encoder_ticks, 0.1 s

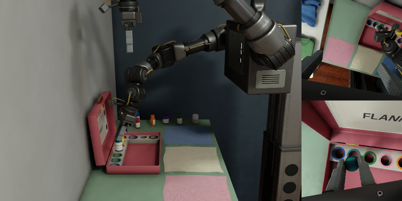R joints 79 -8 -97 53 -61 -22 132, 655 58 137, 40 11 -91, 25 -97 0, 24. L joints 139 7 -142 64 -80 61 128, 587 238 557, 0 0 -100, 0 -100 0, 110. Torso joints 878. Camera 575 1427 723, -5 -95 -30, -100 6 -2
2945,1955,940,2647,1359,1792,3550,24,3633,2127,434,2777,1134,2744,3510,110,878

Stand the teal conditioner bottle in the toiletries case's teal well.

2927,1934,926,2586,1394,1807,3511,22,3633,2127,434,2777,1134,2744,3510,110,878
